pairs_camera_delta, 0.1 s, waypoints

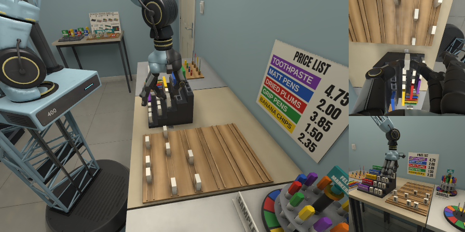R -25 -85 654, 6 79 61, -99 13 -8, 9, tips 0 -17 175, 30 94 177, 0 16 177, -30 102 174. Base. Camera 525, -3 -79 -61

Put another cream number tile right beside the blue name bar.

position x=+19 y=-70 z=+71 rotation rx=+0.7 ry=+1.8 rz=-1.7 grip=-9 thumb thumb_x=+0 thumb_y=+8 thumb_z=-3 index index_x=+0 index_y=+0 index_z=+0 middle middle_x=+0 middle_y=-14 middle_z=-5 ring ring_x=+0 ring_y=+7 ring_z=-5 | base forward=+0 left=+0 turn_left=+0.0
